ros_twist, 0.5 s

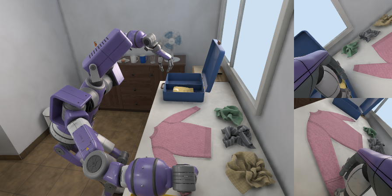R 598 -313 33, 0 0 -100, 21 98 0, 30, tips 15 24 124, 21 70 125, 4 70 125, -13 70 122. L 439 338 282, 0 0 -100, -100 7 0, 21, tips 15 -28 124, 21 -64 126, 4 -65 126, -13 -65 122. Base. Camera 589 -750 690, -23 84 -49, 97 22 -7

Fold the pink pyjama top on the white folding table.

right_twist: {linear: {x: 0.001, y: 0.000, z: -0.022}, angular: {x: 0.00, y: 0.00, z: 0.00}}
right_gripper: {position: 0.030}
right_thumb: {thumb_x: 0.000, thumb_y: 0.000, thumb_z: 0.000}
right_index: {index_x: 0.000, index_y: 0.000, index_z: 0.000}
right_middle: {middle_x: 0.000, middle_y: 0.000, middle_z: 0.000}
right_ring: {ring_x: 0.000, ring_y: 0.000, ring_z: 0.000}
left_twist: {linear: {x: 0.000, y: 0.000, z: 0.000}, angular: {x: 0.00, y: 0.00, z: 0.00}}
left_gripper: {position: 0.021}
left_thumb: {thumb_x: 0.000, thumb_y: 0.000, thumb_z: 0.000}
left_index: {index_x: 0.000, index_y: 0.000, index_z: 0.000}
left_middle: {middle_x: 0.000, middle_y: 0.000, middle_z: 0.000}
left_ring: {ring_x: 0.000, ring_y: 0.000, ring_z: 0.000}
cmd_vel: {linear: {x: 0.000, y: 0.000}, angular: {z: 0.000}}
